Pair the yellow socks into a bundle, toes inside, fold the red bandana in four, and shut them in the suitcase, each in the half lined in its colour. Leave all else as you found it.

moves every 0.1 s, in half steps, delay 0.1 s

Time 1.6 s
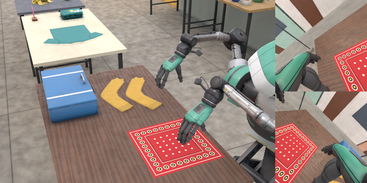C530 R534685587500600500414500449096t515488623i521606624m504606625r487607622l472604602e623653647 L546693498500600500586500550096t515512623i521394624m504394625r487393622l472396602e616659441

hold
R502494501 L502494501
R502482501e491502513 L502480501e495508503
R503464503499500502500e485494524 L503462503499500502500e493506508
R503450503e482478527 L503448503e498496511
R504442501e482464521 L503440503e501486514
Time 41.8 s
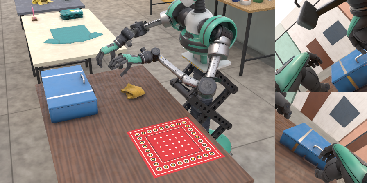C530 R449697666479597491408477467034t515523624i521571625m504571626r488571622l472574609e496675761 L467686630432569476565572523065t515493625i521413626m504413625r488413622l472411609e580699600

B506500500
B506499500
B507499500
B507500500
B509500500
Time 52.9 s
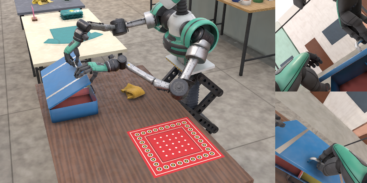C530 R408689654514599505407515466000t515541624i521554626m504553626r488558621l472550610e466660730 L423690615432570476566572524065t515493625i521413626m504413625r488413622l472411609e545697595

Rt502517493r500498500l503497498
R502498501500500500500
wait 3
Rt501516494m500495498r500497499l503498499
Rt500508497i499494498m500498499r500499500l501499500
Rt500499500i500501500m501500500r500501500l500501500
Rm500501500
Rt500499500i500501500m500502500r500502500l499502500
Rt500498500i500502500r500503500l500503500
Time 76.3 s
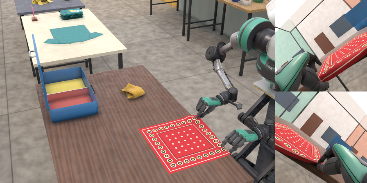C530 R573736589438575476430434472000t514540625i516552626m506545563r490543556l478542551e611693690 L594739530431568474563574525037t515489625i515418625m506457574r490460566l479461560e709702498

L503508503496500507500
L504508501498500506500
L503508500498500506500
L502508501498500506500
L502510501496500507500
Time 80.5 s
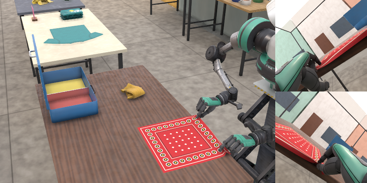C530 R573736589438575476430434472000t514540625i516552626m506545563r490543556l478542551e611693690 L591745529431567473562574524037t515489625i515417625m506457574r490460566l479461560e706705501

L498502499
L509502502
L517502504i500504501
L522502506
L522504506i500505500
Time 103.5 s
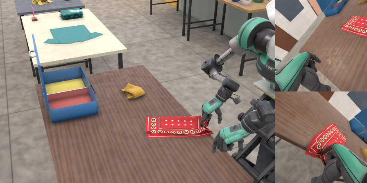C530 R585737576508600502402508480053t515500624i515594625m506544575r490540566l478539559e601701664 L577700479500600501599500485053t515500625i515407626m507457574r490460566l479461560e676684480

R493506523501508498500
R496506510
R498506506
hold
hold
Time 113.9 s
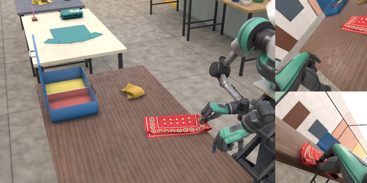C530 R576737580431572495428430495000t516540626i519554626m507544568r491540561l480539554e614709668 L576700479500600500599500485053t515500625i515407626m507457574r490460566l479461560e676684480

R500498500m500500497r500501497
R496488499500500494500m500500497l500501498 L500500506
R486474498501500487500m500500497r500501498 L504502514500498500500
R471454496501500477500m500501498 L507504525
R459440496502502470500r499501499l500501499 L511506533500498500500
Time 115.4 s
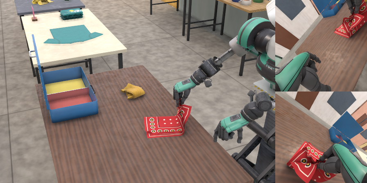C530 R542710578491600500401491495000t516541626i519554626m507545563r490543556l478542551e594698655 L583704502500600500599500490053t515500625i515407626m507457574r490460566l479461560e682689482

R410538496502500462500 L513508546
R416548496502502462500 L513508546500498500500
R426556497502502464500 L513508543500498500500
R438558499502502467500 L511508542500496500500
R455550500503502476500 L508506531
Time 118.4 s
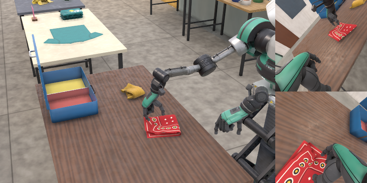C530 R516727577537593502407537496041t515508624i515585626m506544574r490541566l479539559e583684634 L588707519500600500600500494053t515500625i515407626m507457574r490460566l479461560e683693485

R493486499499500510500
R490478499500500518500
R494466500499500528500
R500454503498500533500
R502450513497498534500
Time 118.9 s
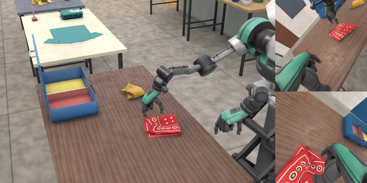C530 R514722577523597501403523496041t515508624i515585626m506544574r490541566l479539560e584685637 L587707519500600500600500494053t515500625i515407626m507457574r490460566l479461560e683693485

R501454527498494533500 L499500502
R490468555499488523500e507508572 L491500511
R476482580498482511500e506500582 L481502525498498499500
R463494603499478504500 L464506551500496497500
R460500613499476502500 L450510570
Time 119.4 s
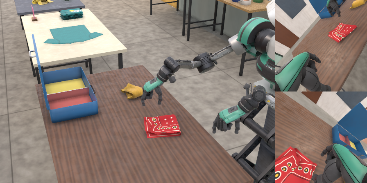C530 R510713589502600500401503486041t515508624i515585626m506544574r490541566l479539560e586688652 L585708522501600500600499494053t515500625i515407626m507457574r490460566l479461560e680694486

R460500616500476500500 L439510582500496497500
R460498616500474500500 L435512587498496496500
R459498615500474500500 L436512590498496496500
R459498615499474502500 L436512590500496497500
R460500616499476502500 L436510590500494497500
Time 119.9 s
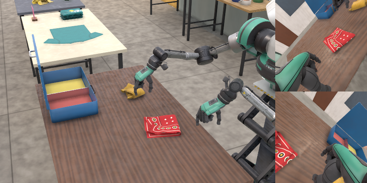C530 R499713621501600501407501463041t515508624i515585626m506544574r490541566l479539560e590684673 L568711545504600500600496498053t515500625i515407626m507457574r490460566l479461560e654698502

R460498616499476502500 L437512588500494497500
R460498616500474500500 L436512590500496497500e428480562
R460498613499474502500 L435512587501496498500e430466553
R460498611499476502500 L437510585501496498500e435464557
R463498603499476502500 L442512579501496498500
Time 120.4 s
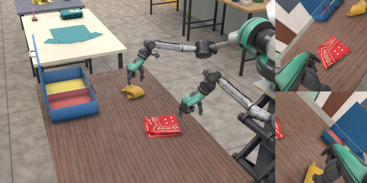C530 R490713647500600500416500446041t515508624i515585626m506544574r490541566l479539560e589679679 L554714564507600500600493502053t515500625i515407626m507457574r490460566l479461560e639694515

R472498581502482501500 L453510563501496498500
R481498555502488501500 L469506542
R492498528502494501500 L486502519
R498498511 L495502506500500500500
hold
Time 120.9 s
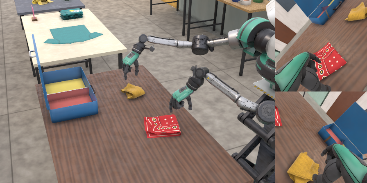C530 R485713662499600499423499437041t515508624i515585626m506544574r490541566l479539560e584671676 L545716576509600500600491504053t515500625i515407626m507457574r490460566l479461560e630689527

R500500500
hold
Rt500499500i500501500
Rt500495501i501506501m500500510r500499504 L501498498
Rt500489501i503512501m499508530r499499521l502496510
Rt500484500i505514500m498535547r497522548l499507535
Rt500485498i505513497m498555539r497551551l495538547
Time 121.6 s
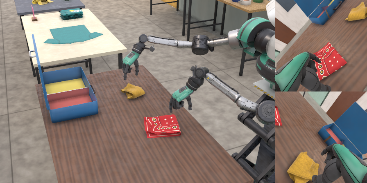C530 R485713662499600500422499437050t515503625i516592627m506543586r490539572l479538562e584671676 L545715576509600500600491504053t515500625i515407626m507457574r490460566l479461560e630689527

Rm499549520r498563533l491565531
Rm500528504r500547509l492555509
Rm500515500r501521499l499527496
Rt500499500r500508498l501508497
Rl502504498
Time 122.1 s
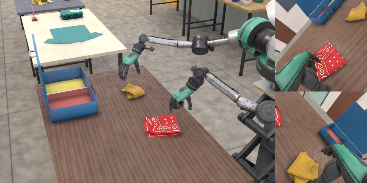C530 R485713662499600500422499437096t515488623i521601626m504604626r488604623l472599605e584671676 L545715576509600500600491504053t515500625i515407626m507457574r490460566l479461560e630689527

Rl500504498
R501504498l500503498 L500506500
R511520494 L500524500
R520540486501498498500 L498546499
R528566480l499502499 L498570499502500501500
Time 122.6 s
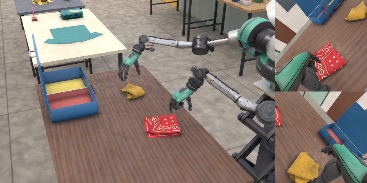C530 R486715661499600500422500437096t515488623i521601626m504607626r487607622l473602603e586674677 L545718576509600500600491504053t515500625i515407626m507457574r490460566l479461560e631691527

R530580478 L498580499
R520584486 L501574498
R508572494 L500554500
R501558498 L500536500
R501542498 L500524500
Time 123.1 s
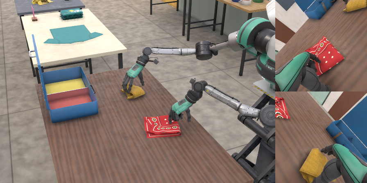C530 R491733658500600500423500436096t515488623i521601626m504607626r487607622l472604602e590682677 L545735576509600500600491504053t515500625i515407626m507457574r490460566l479461560e635696528

R500526500 L500512500
R500516500
hold
Ri500506498
hold
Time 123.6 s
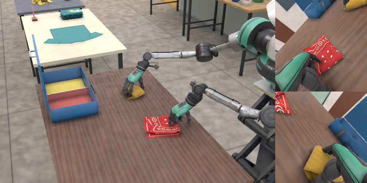C530 R491738658500600500423500436096t515488623i521601626m504607626r487607622l472604602e590683676 L545736576507600501600493504053t515500625i515407626m507457574r490460566l479461560e635696528

Ri500506498
Ri500504499 L501506498i501499500
hold
R498502499i500499500
R498506499
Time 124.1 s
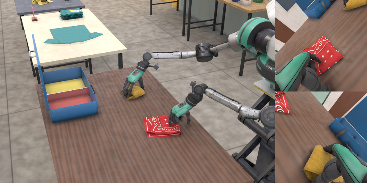C530 R491739658500600500423500436096t515488623i521606624m504607626r487607622l472604602e590683676 L545736576507600501600493504053t515500625i515407626m507457574r490460566l479461560e635696528

R500508500 L500508500
R499508502
R499510502
hold
hold
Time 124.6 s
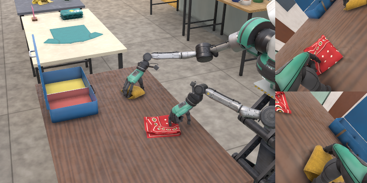C530 R491739658499600500423499436096t515488623i521604625m504606625r487607622l472604602e590683675 L545737576507600501600493504053t515500625i515407625m507457574r490460566l479461560e635696528

Ri500503499
hold
Ri501504499
hold
hold
Ri500499500
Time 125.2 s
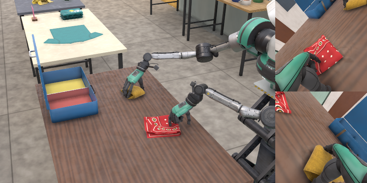C530 R491739658499600500423499436096t515488623i522608623m504607625r487607622l472604602e590683675 L545737576507600501600493504053t515500625i515407625m507457574r490460566l479461560e635696528

Rt500501501i499493502m500498500r500498500l500499501 L500506500
Rt500507501i499487502m500492500r500493500l500495503 L506506502
Rt500511501i500484501m500488500r500488500l501491504 L513506506501498496500
R502508501t500514501i500486500m500487500r500488500l501492504 L528506514501494496500i501500500
R503510503i500487500m500487500r500488500l500492503 L543504521500492494500i501503500
Ri500486501m500487501r500488500l500492503 L554504526498492496500
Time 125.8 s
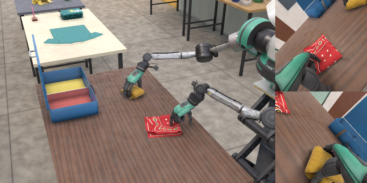C530 R490739658499600500423499436081t515498624i521591625m504597625r487594622l473595607e590683675 L549737577507600501600493507055t515500625i515402625m507457574r490460566l479461560e637697528

Ri500486501m500487501r500488500l500491502 L560502528498490496500i501505501
Rt500506498i500487500m500488500r500488500l500489501 L561502527501488496500i501504501
Rt500510500i500488500m500488500r500488500l500487500 L561502527501488496500i501504501
R505510504t500512500i500488500m500488500r500488500l500489500 L563502528500488494500i500504501
R505510504t500513500i500488500m500488500r500488500l500489500 L563502531498490496500i500504501
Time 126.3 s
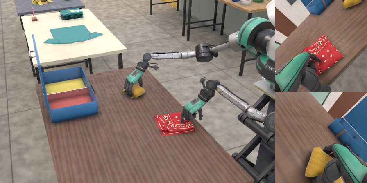C530 R490739658499600500423499437054t515508624i521578626m504576625r487573622l472576609e590683675 L565736585509600502598491517054t515500625i516406625m507457574r490460566l479461560e644704529

Rt500512500i500486499m500488500r500495500l500489500 L559502530498490496500i500504500
Rt500511500i500492499m500495500r500494500l500495500 L554502526500490497500i500504500
Rt500511500i500492499m500495500l500496500 L543502521501492496500
Rt500512500i500494500m500497500 L529502515
Rt500513500 L516502509500498497500i500501500
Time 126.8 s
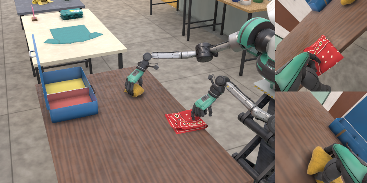C530 R491739658500600500423500437032t515519625i521567626m504565626r487564622l472567609e590683675 L577736590509600503597490523052t515500625i515409625m507457574r490460566l479461560e648708531

Rt501507499i500496499m500497499r500495500l500495500
Rt501512497i500491498m500494499r500493500l500492500
Rt502517495i500488497m500492498r500493500 Li500500501
hold
hold
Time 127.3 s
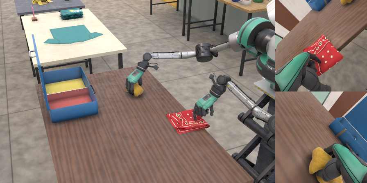C530 R491739658500600500423500436014t515530623i521559624m504558624r487557622l472559609e590683675 L578736591510600502597490524052t515500625i515408626m507457574r490460566l479461560e648708531

Rt501510498r500498499l500499500
Rt501509498l500498500 Li500499500
Rr500498500 Li499498499
Rt500506499i499496500m500497500r500498500l500498500
Rt500504500m500498500
Rt500503500i500498500r500498500
Rt501503500i500498500m500498500r500497500l501498500 Li500498500
hold
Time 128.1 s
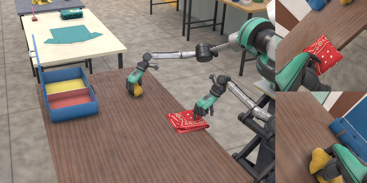C530 R491739658500600500423500436014t515529624i521559625m504558625r487554622l472555610e590683675 L578736591510599502597490524053t515500625i514407625m507457574r490460566l479461560e648708531

Rt500502500
hold
Rt500502500l500499500 Li501499500
Rr501498499
Ri500499500
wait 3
Rm500498500 Li501500500
hold
Rl500499500
Ri500498500
Rr500498500 Li500500499
hold
hold
Rl500499500 Li500500501
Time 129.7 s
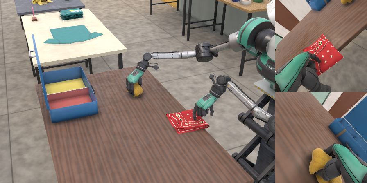C530 R491739658500600500423500436015t515527625i521558626m504556626r488552622l473553610e590683675 L578736591510599502597490524053t515500625i515407625m507457574r490460566l479461560e649708531

Rm500498499r500498499
hold
hold
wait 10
L499502502496498510500t500497500i500503500
L499502502494496522500t500496500i500504500
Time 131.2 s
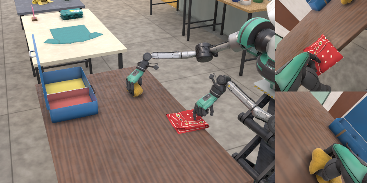C530 R491739658499600500423500436015t515527625i521558626m504556626r487551622l473552610e590683675 L578736591509600502597490524053t515500625i515407626m507457574r490460566l479461560e649708531

L499504502492496530500i500504500
L497506500491496535500t500496500i500504500
L496512499489498538500t500496500i500504500
L496514499489498538500i500504500
L496514499489500538500t500497500i500504500e513502482
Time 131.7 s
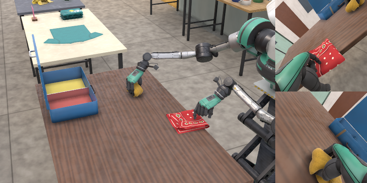C530 R491739658500600500423500436015t515527625i521558626m504556626r487551622l473552610e590683675 L576738590481598494595520526044t515494625i515413626m507457574r490460566l479461560e653710527

L494514500490500536500t500497500i500504500e510500485
L493512499490500536500t500497500i500505500e508502488
L493512499491500537500t500497500i500505500e508504494
L491512498490500539500t500497500i500505500
L491510498489500538500t500497500i500505500
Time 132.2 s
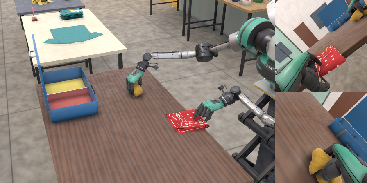C530 R491739658500600500423500436015t515527625i521558626m504556626r487551622l473552610e590683675 L574740590451586487583551523036t515490625i515420626m507457574r490460566l479461560e655711525

L491510498490500536500t500497500i500505500
L493508499490500536500t500496500i500505500
L493508499491500535500t500496500i500505500
L494504500492500530500t500496500i500506500
L496502499494500522500t500495500i500506500
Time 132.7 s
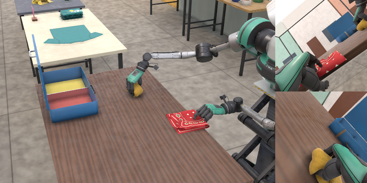C530 R491739658500600500423500436015t515527625i521558626m504556626r487551622l473552610e590683675 L572741589429568481565574518028t515485625i515427626m507457574r490460566l479461560e656711526

L497500500497500513500t500495500i500506500
L499498502498500506500t500495500i500506500
L499496502t500495500i500506500
L500496503t499495500i500506500
L502496501t499494500i500506500
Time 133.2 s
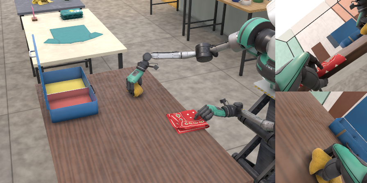C530 R491739658500600500423500436015t515527625i521558626m504556626r487551622l473552610e590683675 L571741589422559479557581515016t515478625i515437626m507457574r490460566l479461560e656711527

L502494501t500494500i501506500
L500494500t500494500i501506500
L499494502500500497500t500494500i501506500e494496498
L499494502501500496500t500494500i501506500e494496498
L499492502502500494500t500494500i501506499e495496496
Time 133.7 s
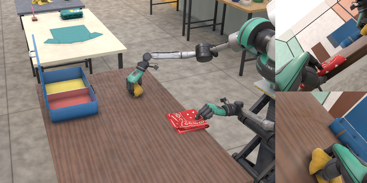C530 R491739658500600500423500436015t515527625i521558626m504556626r487551622l473552610e590683675 L571739589423560479558580515003t515469625i516445626m507457574r490460566l479461560e655711527

L500492500502500491500t500494500i501507498
L497490500504500490500t500494500
L496490499503500487500t500493499
L493490499503500487500t500491499i500502499
L493490499503500484500t501492498i501506498
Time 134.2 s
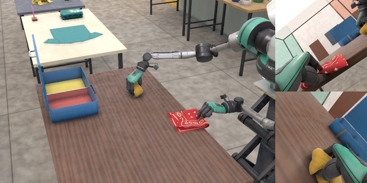C530 R491739658500600500423500436015t515527625i521558626m504556626r487551622l473552610e590683675 L571737589427565480563576517000t515465626i517450625m507457574r490460566l479461560e655711526

L493492499503500487500t501487496i502511496m500500497r500499498l500500498
L496496499502500491500t502483494i503515494r500500497
L497498500501500496500m500500497l501500497
Lm500500497r500500497
Lm500500497r500500497l501499497
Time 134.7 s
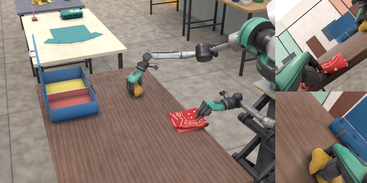C530 R491739658500600500423500436015t515527625i521558626m504556626r487551622l473552610e590683675 L571736589433572482570569519000t515464625i517450625m507457572r490460563l479461557e655710525

Lm500500497
Lm500500497r500500497l500500498
Lm500500497l500500498
Lm500500497r500499497l500500498
L499502502m500500497l500499498
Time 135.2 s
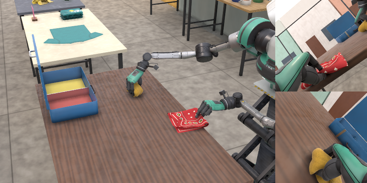C530 R491739658500600500423500436015t515527625i521558626m504556626r487551622l473552610e590683675 L571736589433572482570569519000t515464625i517450625m507457567r490460559l479460554e655710525

hold
Lm500499498r500499499l500499499
Ll500499499
Lm500499499r500499499
Lr499499499l500499499
Lr499499499
Lr499498499
hold
Lr500499500
hold
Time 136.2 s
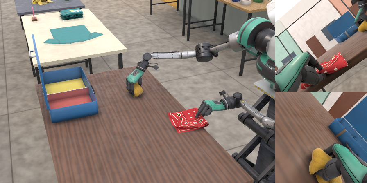C530 R491739658500600500423500436015t515527625i521558626m504556626r487551622l473552610e590683675 L571736589433572482570569519000t515464625i517450625m507455563r490457556l478458551e655710525

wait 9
R503510503 L497498500
R503500503 L493490499
R503486503 L489478498
R502460501 L481458494
R500436500i500497499 L475440489e479484490
R500420500t500505499 L465426485501500498500e471478488
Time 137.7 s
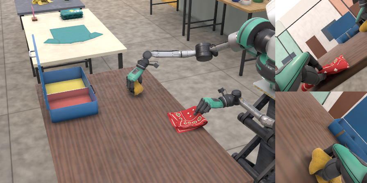C530 R491734658500600500423500436016t515526625i521559626m504556626r487551622l473552610e590682677 L568730588433572482570569519000t515464625i517450625m507455563r490457556l478458551e654710525

R502414501499502502500 L453418481501498496500e465476491
R502408501499506502500 L443412477502498494500e463474497
R501408498497508503500 L437408475501498493500e459470499
R501414487497510503500 L433408471502498491500e456464499
R504430471497512503500 L432412462502498491500e457462497
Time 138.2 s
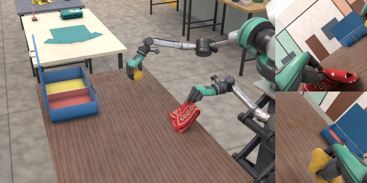C530 R491712658498600499420498439016t515526625i521558626m504556625r487551622l473552610e591677682 L555709583437575481573566521000t515464625i517450625m507455563r490457556l478458551e645703523

R503450447497512503500 L432424447504498493500e465464485
R506470426496512505500 L436436431504498493500e473466476
R505484409496512505500 L436448415504496493500e481466467
R506486405498512506500 L437450408504496493500
R506490402499512504500 L439454405502498491500
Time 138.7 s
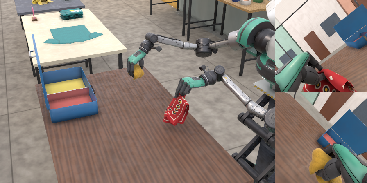C530 R491702642494600497415494448016t514526625i521558626m504556625r487551622l473552610e590678681 L538692567443580482577559525000t515464625i517450625m507455563r490457556l478458551e637694519

R507490403498512506500 L438454407502498491500
R506490402496512505500 L438454407501498493500
R506488402496512505500 L438454407502498494500e480454475
R506488402496512505500 L441456409504498493500e480450477
R507488403498512506500 L444458415504496493500e479452484
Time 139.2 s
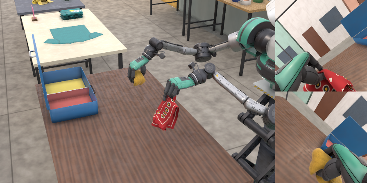C530 R493699615490599495410489459015t514527625i521558626m504556625r487551622l473552610e586682669 L521680542450585483581552528000t515464625i517450625m507455563r490457556l478458551e631682511

R507490406498512506500 L455466432
R505490415498510506500 L468478454500498497500
R504492435497508503500 L484488476
R503494457499506502500
R503498479 L500500500500500500500
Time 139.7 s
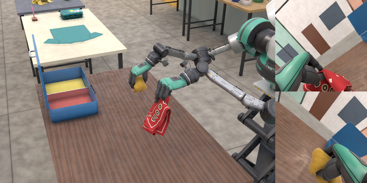C530 R494697596486599495407485466015t514527625i521558626m504556625r487551622l473552610e583683658 L514675531453587483582550529000t515464625i517450625m507455563r490457556l478458551e628676510

hold
hold
hold
hold
hold
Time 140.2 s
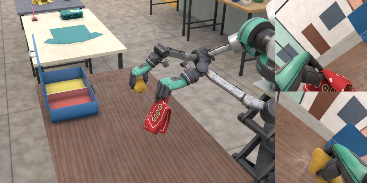C530 R494697595486599495407485466015t514527625i521558626m504556625r487551622l473552610e583683657 L514675531453587483582550529000t515464625i517450625m507455563r490457556l478458551e628676510

L503498500
hold
hold
hold
hold
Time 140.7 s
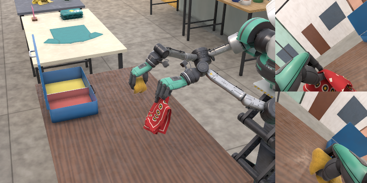C530 R494697595486599495407485466015t514527625i521558626m504556625r487551622l473552610e583683657 L515675531453587483582550529000t515464625i517450625m507455563r490457556l478458551e629676510

hold
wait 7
B501498500
B502497500
B503495500
B503494500
